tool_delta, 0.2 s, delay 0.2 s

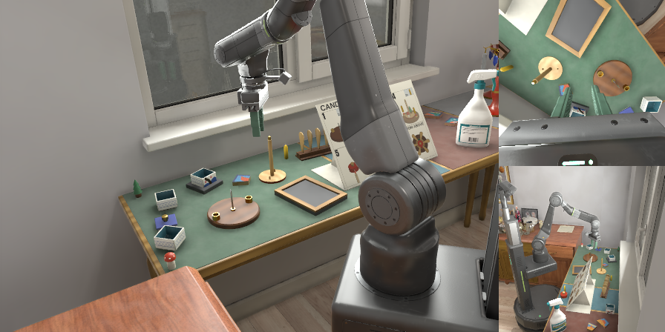R -16 436 1139, 0 100 -1, -25 -1 -97, 34. Base. Camera 645, -4 43 90, 100 9 0

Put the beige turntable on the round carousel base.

R500407518501500494500 B500500500
